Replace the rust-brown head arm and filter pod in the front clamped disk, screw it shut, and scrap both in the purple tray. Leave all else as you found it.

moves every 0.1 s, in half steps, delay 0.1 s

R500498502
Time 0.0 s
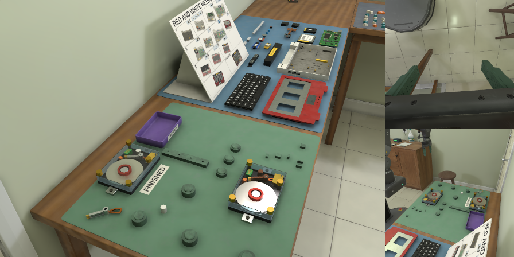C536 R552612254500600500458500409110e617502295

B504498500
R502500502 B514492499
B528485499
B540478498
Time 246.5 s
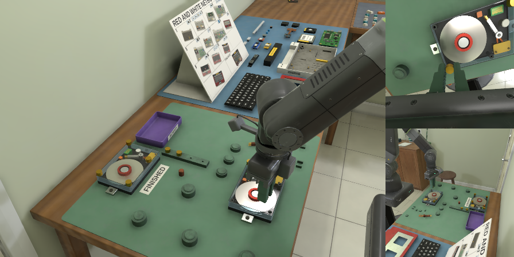C536 R537637374500600500552500585013e585502354

R511518487500456500500
R504514496500484500500
hold
hold
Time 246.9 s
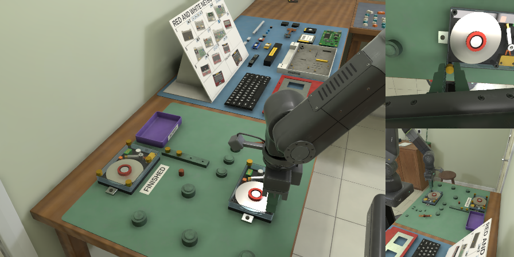C536 R539640371500600500526500596013e584502353

hold
hold
hold
R500500502
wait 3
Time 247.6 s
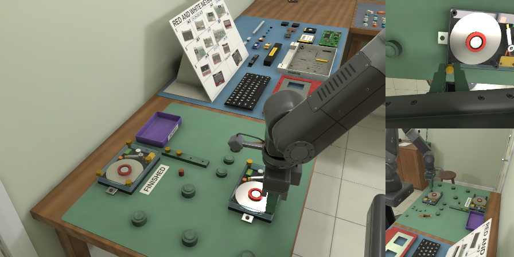C536 R539640371500600500527500596013e584503353

R500504500
R500510500
R500514502
R502514502
R502510500
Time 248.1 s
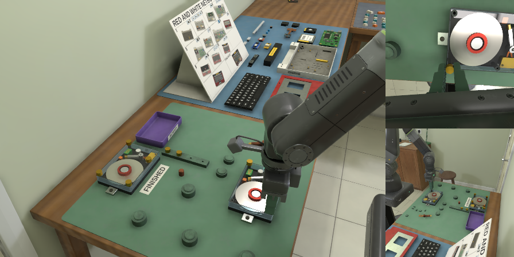C536 R539643371500600500527500596013e581504353

R502506500
hold
hold
R500502500500550502500
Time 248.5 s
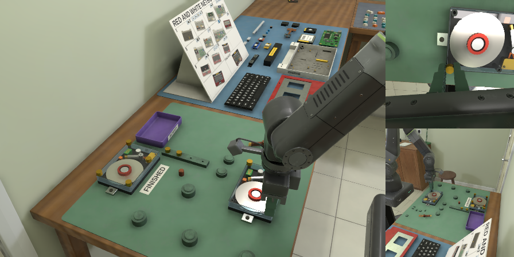C536 R539643371500600500527500596013e580504353

R500502502500600502500
R502502502500622500500
R502502502500624500500
R502502500500624500500
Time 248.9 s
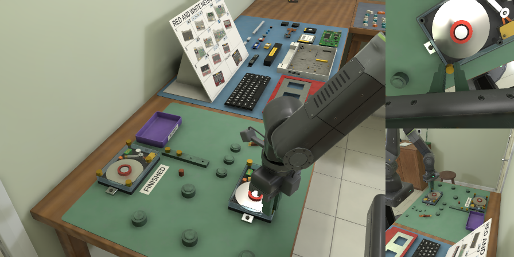C536 R539643371500600501588500548013e581504353

R502502500500622500500
R502502500500622500500
R502502500500624500500
R502502500500624500500
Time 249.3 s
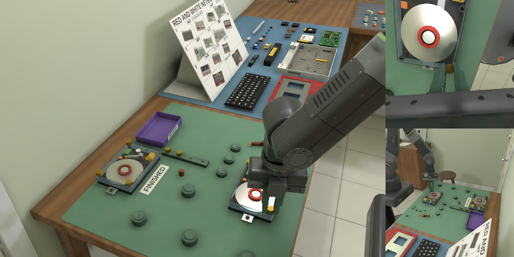C536 R539643371500600501596500473013e580504353

R502502500500624500500
R502502500500624500500
R500502500500624500500
R500502500500624500500
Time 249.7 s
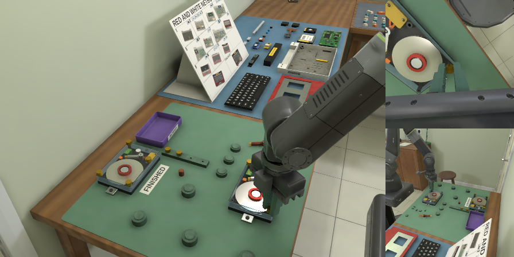C536 R540643371501600500538500408013e580504353

R500502500500622500500
R500502500500622500500
R500502500500624500500
R500502500500624500500
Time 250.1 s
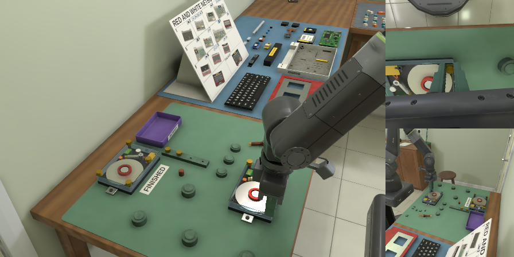C536 R540643371501600500443500418013e580504353

R500502500500624500500
R500502500500624500500
R500502500500624500500
R500502500500624500500
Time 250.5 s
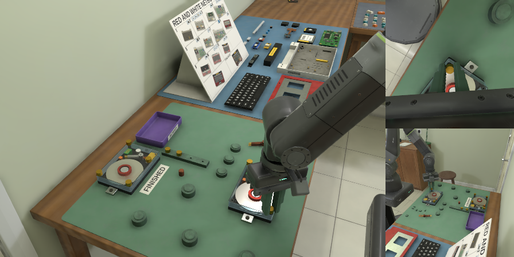C536 R539643371500600499400500494013e580504353

R500502502500624500500
R500502502500622500500
R500502502500622500500
R500502502500624500500
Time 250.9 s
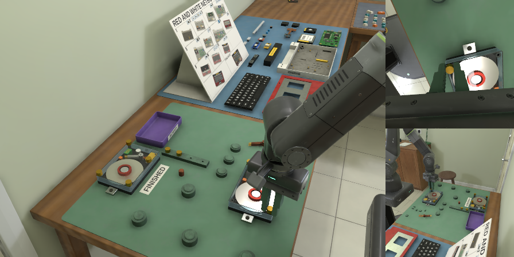C536 R539643371500600499425500566013e580504353

R500502502500616500510
R500502502500574500508
R500502500500528500500
R500502500500506500500
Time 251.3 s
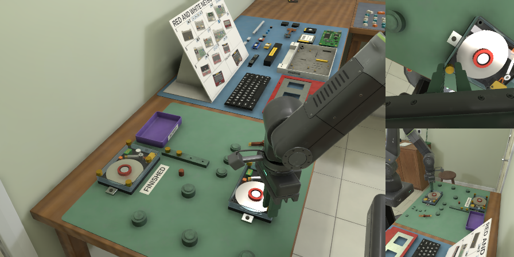C536 R539644371499600500481500598023e580504353

R502500500500492500500
R502500500500450500500
R502500500500406500500
R502498500500384500500
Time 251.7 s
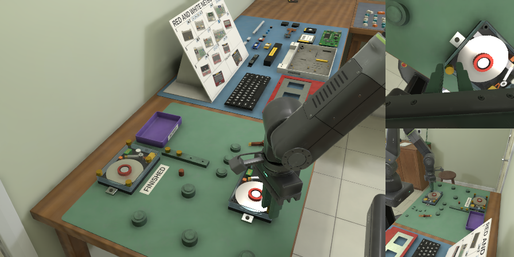C536 R539644371499600500459500591021e580504353

R502498500500380500500
R502498500500380500500
R502500500500378500500
R502500500500378500500
